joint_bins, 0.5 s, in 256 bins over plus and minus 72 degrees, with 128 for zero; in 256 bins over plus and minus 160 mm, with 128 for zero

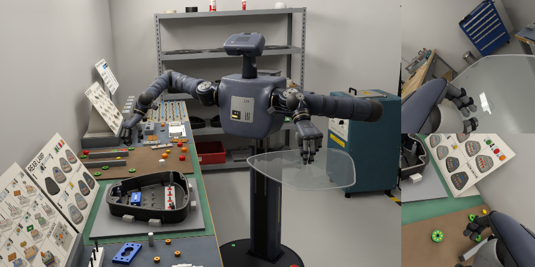R joints 63 108 -70 129 68 -50 46, 395 -450 141, 1 2 -100, 98 -21 0, 48, tips 15 15 124, 23 78 125, 6 79 125, -10 40 66, -22 39 60. L joints 62 90 -48 133 52 -98 82, 429 446 234, 13 14 -98, -68 -71 -19, 7, tips 16 -36 124, 24 -58 125, 6 -58 126, -10 -43 56, -22 -42 51. Torso joints 703. Base. Camera 1667 955 734, -76 -59 -29, -60 80 -4

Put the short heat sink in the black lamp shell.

139 159 108 122 195 144 22 129 128 128 128 128 128 128 128 128 128 128 128 128 128 128 128 128 128 128 128 128 127 128 0 128 128 128 128 128 128 128 128 128 128 128 128 128 128 128 127 128 128 128
